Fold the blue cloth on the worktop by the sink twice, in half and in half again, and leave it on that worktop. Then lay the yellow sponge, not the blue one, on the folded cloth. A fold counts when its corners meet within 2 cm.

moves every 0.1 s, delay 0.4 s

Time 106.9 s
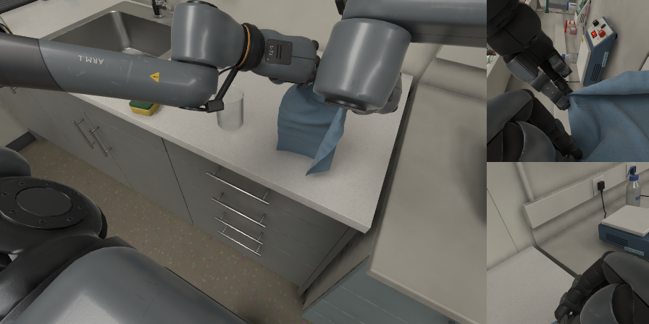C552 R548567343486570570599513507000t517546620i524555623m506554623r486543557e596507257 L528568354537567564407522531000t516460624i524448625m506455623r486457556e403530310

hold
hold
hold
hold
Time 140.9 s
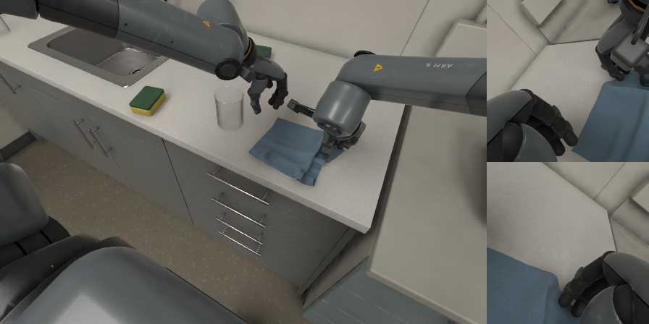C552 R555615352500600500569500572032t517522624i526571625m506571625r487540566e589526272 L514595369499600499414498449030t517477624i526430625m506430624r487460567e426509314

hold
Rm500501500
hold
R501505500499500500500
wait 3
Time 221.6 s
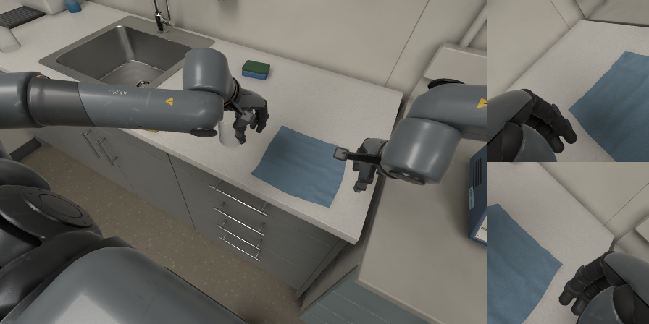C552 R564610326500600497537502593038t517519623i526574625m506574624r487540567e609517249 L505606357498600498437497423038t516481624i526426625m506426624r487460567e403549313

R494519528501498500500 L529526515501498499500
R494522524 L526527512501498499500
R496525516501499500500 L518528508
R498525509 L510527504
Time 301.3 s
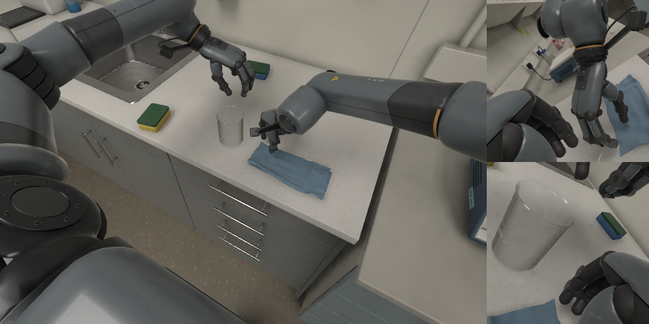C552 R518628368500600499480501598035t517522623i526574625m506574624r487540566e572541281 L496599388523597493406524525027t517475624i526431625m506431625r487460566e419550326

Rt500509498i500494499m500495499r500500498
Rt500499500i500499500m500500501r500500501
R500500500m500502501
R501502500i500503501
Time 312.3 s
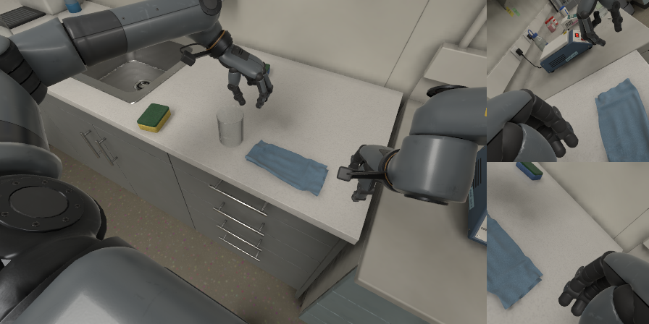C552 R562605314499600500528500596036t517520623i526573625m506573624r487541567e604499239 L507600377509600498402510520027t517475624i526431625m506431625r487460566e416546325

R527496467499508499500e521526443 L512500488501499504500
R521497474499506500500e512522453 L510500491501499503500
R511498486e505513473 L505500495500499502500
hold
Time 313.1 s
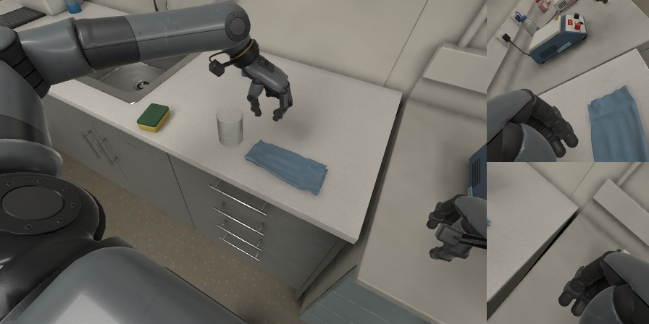C552 R583601288499600500547501588036t517520623i526573625m506573624r487541567e616509202 L516600367498600500401498515027t517475624i526431625m506431625r487460566e418545327

hold
L500500499
R500500500 L500500499
hold
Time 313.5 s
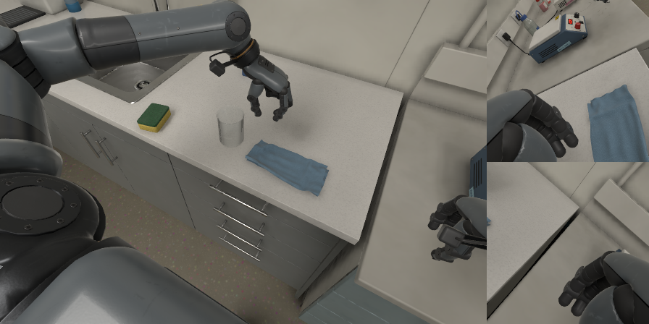C552 R583601288500600499547501588036t517520623i526573625m506573624r487541567e616509202 L516600367498600500401498515027t517475624i526431625m506431625r487460566e418545326

hold
L504505497500502500500
L509514492500507500500
L514523488500512500500
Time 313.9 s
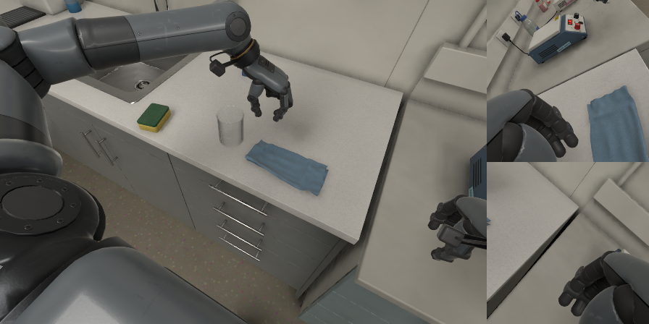C552 R584601288500600499547501588036t517520623i526573625m506573624r487541567e617509202 L516600367498600500401498515027t517475624i526431625m506431625r487460566e418545326

L519530484500515500500
L521532483500517499500
L519530484500518499500
L516530486500514500500
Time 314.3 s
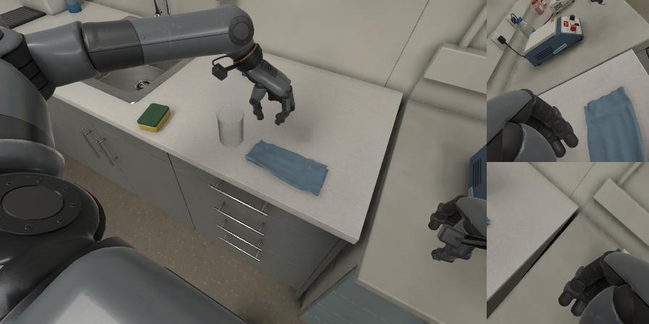C552 R584601288500600499547501588036t517520623i526573625m506573624r487541567e617509202 L519604365498600500402498522027t517475624i526431625m506431625r487460566e422549328

L513532489
L509530492
L505522495
L502513497
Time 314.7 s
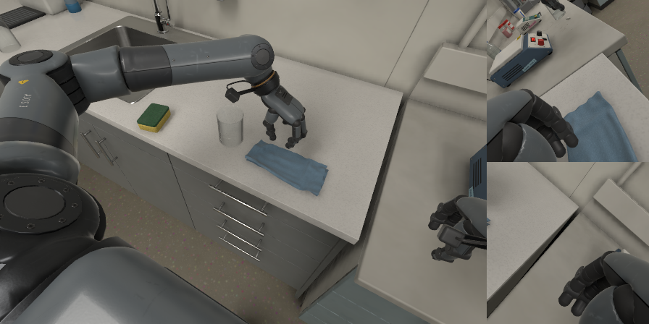C552 R583601288500600499547501588036t517520623i526573625m506573624r487541567e616509202 L527618357499600500411499546027t517475624i526431625m506431625r487460566e430558331

L501506499
L500503500
L500504500
L500504500
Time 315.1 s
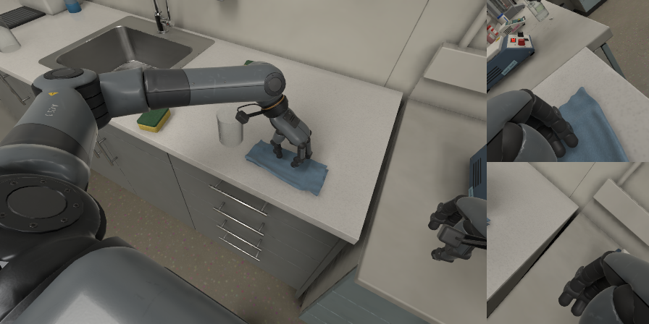C552 R583601288500600499547501588036t517520623i526573625m506573624r487541567e616509202 L531629354499600500412499548027t517475624i526431625m506431625r487460566e433563331

L499504500
L499503500
hold
hold
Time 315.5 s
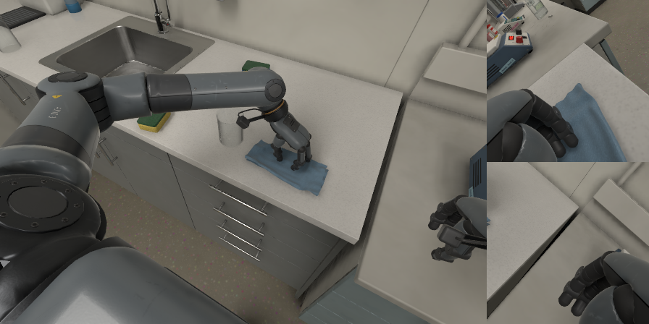C552 R583601288500600499547501588036t517520623i526573625m506573624r487541567e616509202 L531631354499600500412499548027t517475624i526431625m506431625r487460566e434564331

hold
L500502500
L500503500
L499504500
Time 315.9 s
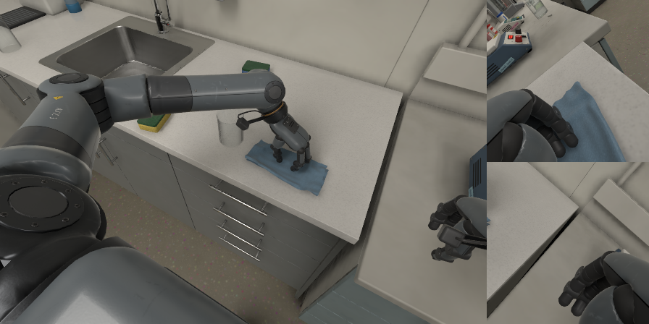C552 R583601288500600499547501588036t517520623i526573625m506573624r487541567e616509202 L531632354499600500412499548027t517475624i525431625m506431625r487460566e434565331

L499504500i500499500m500499500
hold
hold
L499504500m500499500
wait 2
L498496501i500498500m500499500
L497490501
L499490501i500499500
Li500501500m500501500
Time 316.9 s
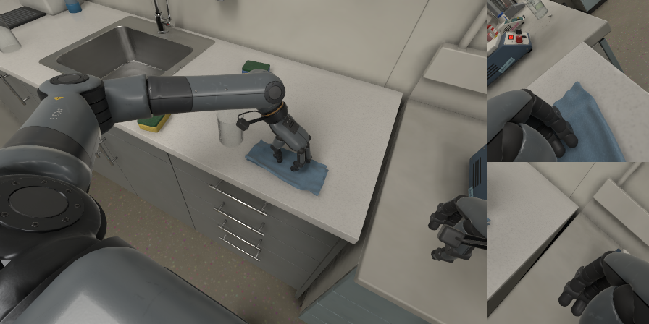C552 R583601288500600499547501588036t517520623i526573625m506573624r487541567e616509202 L531632354499600500412499548027t517475624i525431624m506431624r487460566e434565331

hold
L500500500
hold
hold
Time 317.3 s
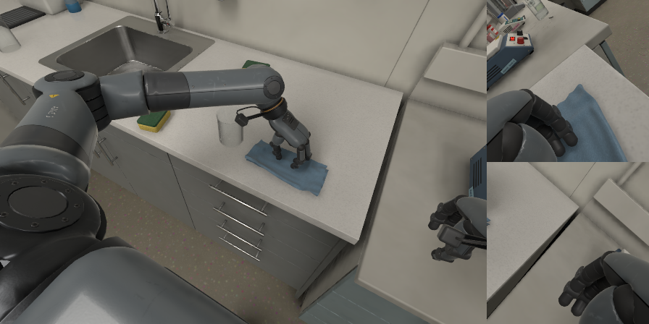C552 R583601288500600499547501588036t517520623i526573625m506573624r487541567e616509202 L530629354499600500412499548028t517475624i526430624m506430624r487460566e433563331

hold
L499500501
hold
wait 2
L500501500
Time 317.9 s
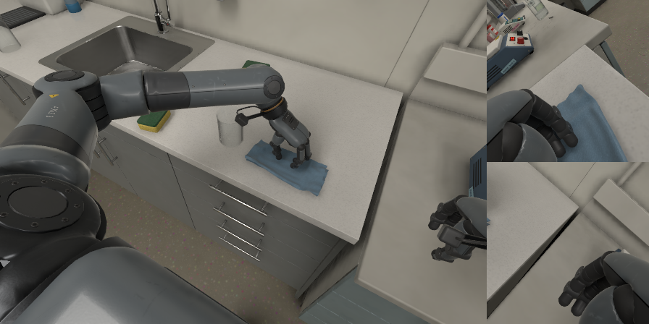C552 R583601288500600499547501588036t517520623i526573625m506573624r487541567e616509202 L530629355499600500412499548027t517475624i526431624m506431624r487460566e433563331

L500503500
L500504499
L500504500
L500504500
L500505500
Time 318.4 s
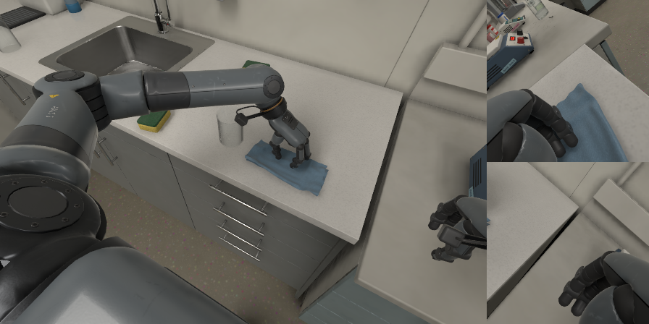C552 R583601288500600499547501588036t517520623i526573625m506573624r487541567e616509202 L530630355499600500412499548027t517475624i526431624m506431624r487460566e433564331

L500504500
L499504500
L499505500
L499505500
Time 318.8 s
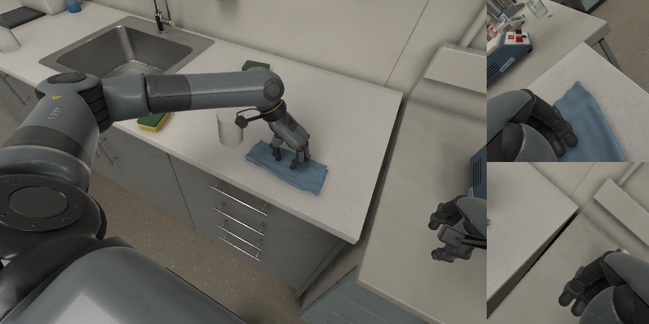C552 R583601288500600499547501588036t517520623i526573625m506573624r487541567e616509202 L530632355499600500412499548027t517475624i526431624m506431624r487460566e433565331

hold
Li500499501
L499505500m500499501
hold
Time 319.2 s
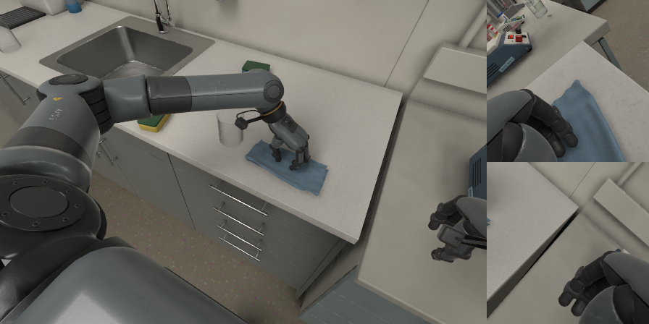C552 R584601288500600499547501588036t517520623i526573625m506573624r487541567e617509202 L530632355499600500412499548027t517475624i525431624m506432624r487460566e433565331

hold
Lm500499500
L499505500500500500500
Li500498501
L499505500500500500500m500499500
hold
Li500497500
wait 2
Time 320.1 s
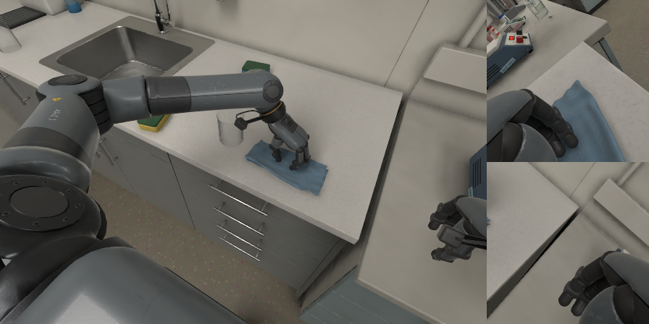C552 R584601288500600499547501588036t517520623i526573625m506573624r487541567e617509202 L530632355500600500412500548027t517475624i525432625m506431625r487460566e433565331

L499505500t500501500i500497501
Lt500495500i500503500m500505500
Li500504500
Li500505500m500505500
Lt500496500i500504500m500505500
Lt500496500i500504500m500505500
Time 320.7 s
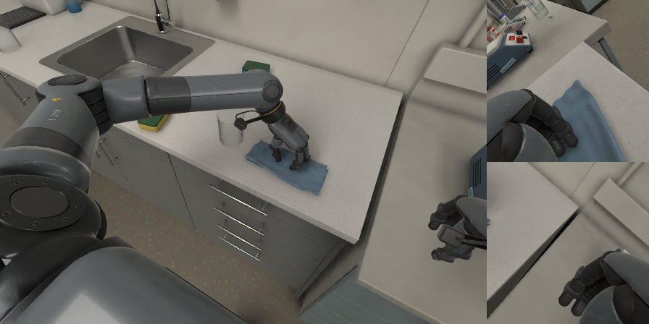C552 R584601288500600499547501588036t517520623i526573625m506573624r487541567e617509202 L530632355501600500412500548026t517475623i525432625m506431625r487460566e433565331

Lt500495500i500504500m500505500
Lt500495500i500504500m500505500
Lt501494500i500504500m500505500
L500504500t501494500i500504500m500505500
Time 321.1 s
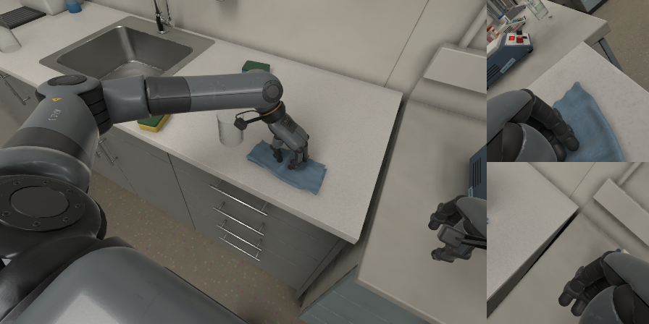C552 R584601288500600499547501588036t517520623i526573625m506573624r487541567e617509202 L530632355500600501412500548016t516471624i525437624m506438625r487460566e433565331

Lt501493499i500504500m500505500
L500505500t500493499i500505500m500505500
Lt500492499i500505500m500506499
L499505500t500497499i499505500m500501499
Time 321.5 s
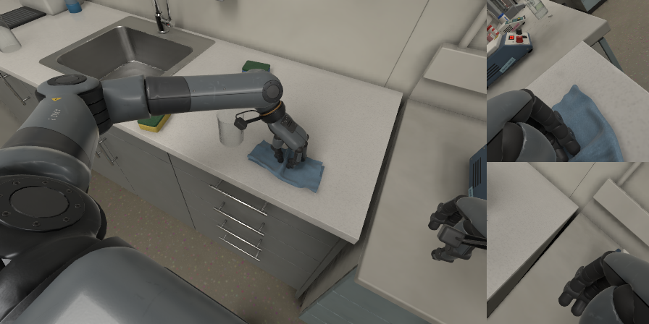C552 R584601288500600499547501588036t517520623i526573625m506573624r487541567e617509202 L530632355500600501412500548007t516467624i525442625m506444625r487460566e433565331

Li499506499
Li499507499
Lt501486496m500507497r500500499
Lt503476492i499508496m500511495r500500497
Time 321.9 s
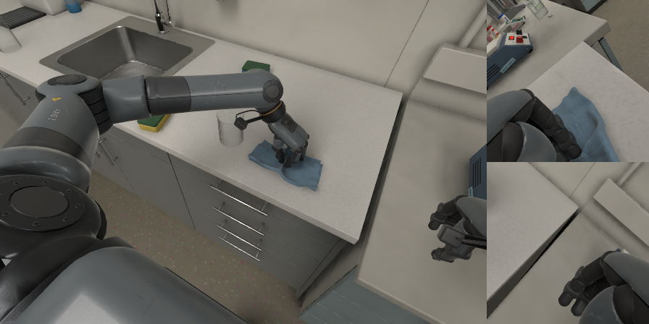C552 R584601288500600499547501588036t517520623i526573625m506573624r487541567e616509202 L530632355500600501412500548003t516466625i524446625m506446625r487460566e433565331

Lt504469487i499512493m500514493
Lr500500497
Lr500500497
Li499514494r500500497
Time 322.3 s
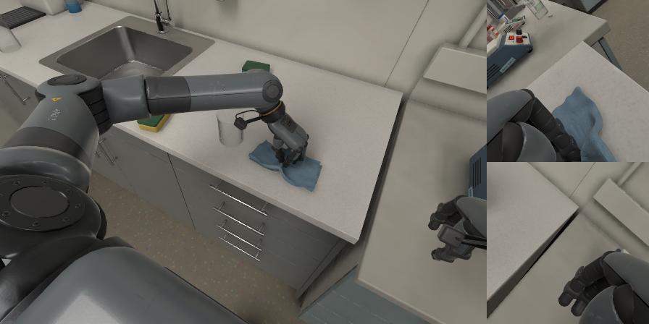C552 R584601288500600499547501588036t517520623i526573625m506573624r487541567e617509202 L530632355500600501412500548000t516464624i524449625m506448624r487460565e433565331

Lr500500497
Lr500500497
L500500499
L500492499500500501500r500499498
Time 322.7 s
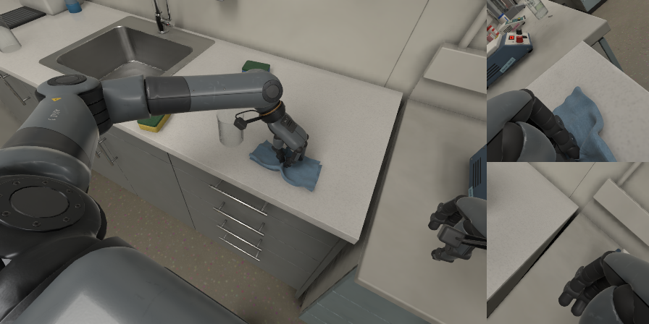C552 R584601288500600499547501588036t517520623i526573625m506573624r487541567e617509202 L530632355500600501412500548000t517463624i524448624m506449624r487460561e433565331

L500481500500500501500
L500472500500501501500r500499499
L500468499500501502500r500499499
L501466499502500504500r500498499
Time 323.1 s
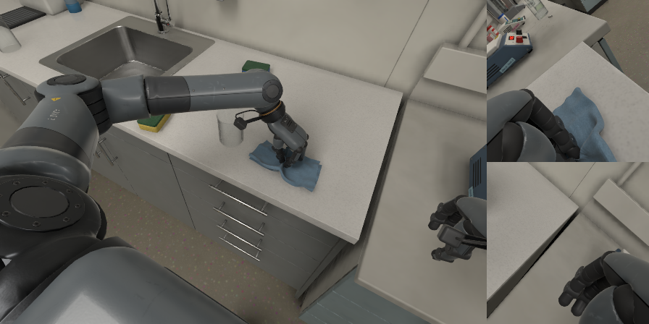C552 R583601288500600499547501588036t517520623i526573625m506573624r487541567e616509202 L530631355500600500412499548000t517462624i524447625m506450624r487460558e432564331

L501468500503500506500
L502471499503500506500
L502475499502500505500
L501480500502500504500e504488503
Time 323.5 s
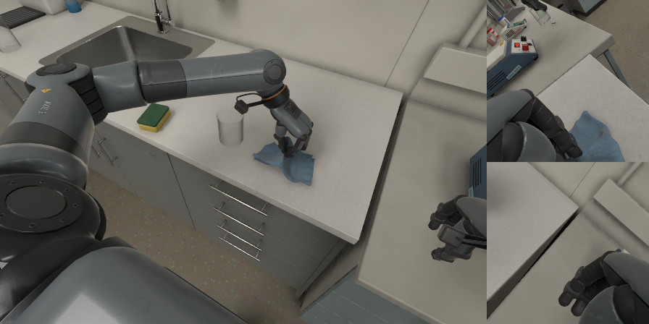C552 R584601288500600499547501588036t517520623i526573625m506573624r487541567e616509202 L530617355496600502413496549000t517462624i524447625m506450624r487458557e432559332

L501487500502500503500e502489502
Le502497501
hold
L500500500
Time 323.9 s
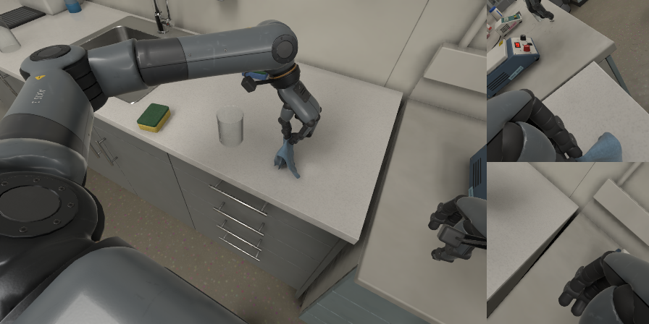C552 R583601288500600499547501588036t517520623i526573625m506573624r487541567e616509202 L530606355489599506413487548000t517462624i524447625m506450624r486457556e434553334

hold
hold
hold
hold
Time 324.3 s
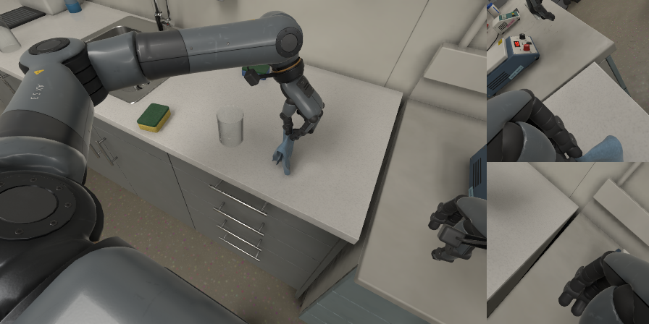C552 R583601288500600499547501588036t517520623i526573625m506573624r487541567e616509202 L530605355487599507414486548000t517462624i524447625m506450624r486457556e435552334

hold
hold
hold
hold
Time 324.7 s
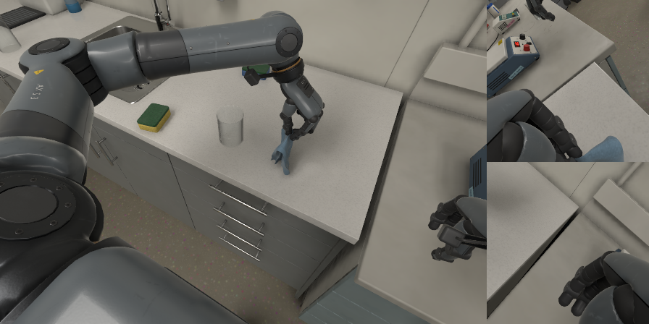C552 R583601288500600499547501588036t517520623i526573625m506573624r487541567e616509202 L530605355487599507414486548000t517462624i524447625m506450624r486457556e435552334

hold
hold
hold
hold
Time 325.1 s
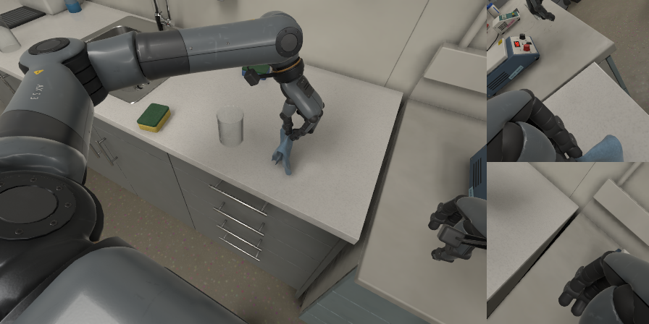C552 R583601288500600499547501588036t517520623i526573625m506573624r487541567e616509202 L530605355487599507414486548000t517462624i524447625m506450624r486457556e435552334

hold
L503502498502500504500
L507505495504500508500
L514508492506500511500
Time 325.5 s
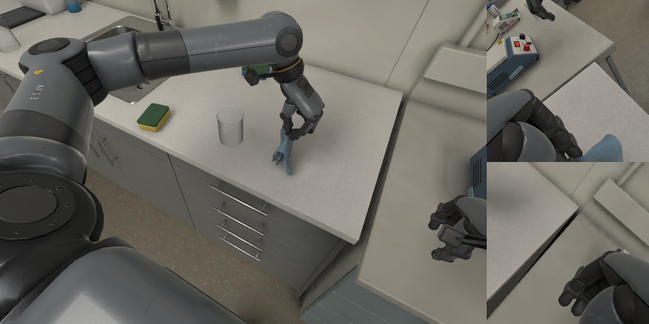C552 R583601288500600499547501588036t517520623i526573625m506573624r487541567e616509202 L530605355487599507414486548000t517462624i524447625m506450624r486457556e435552334

L519512490508499513500
L523516488508499513500
L525520486507500512500
L525521486506500511500
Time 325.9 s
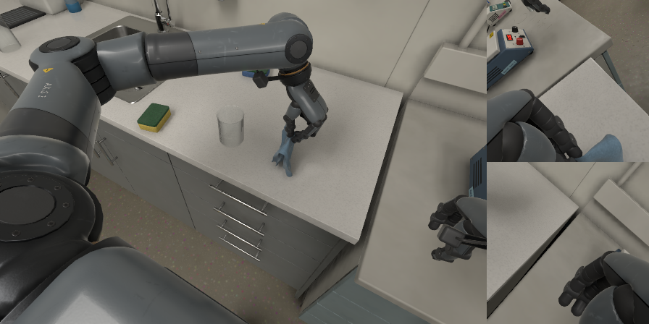C552 R584601288500600499547501588036t517520623i526573625m506573624r487541567e617509202 L533607353477597512416474547000t517462624i524447625m506450624r486457556e441552336

L525521486506500509500
L524522486504500506500e535505498
L523521487503500504500
L521520488502501503500
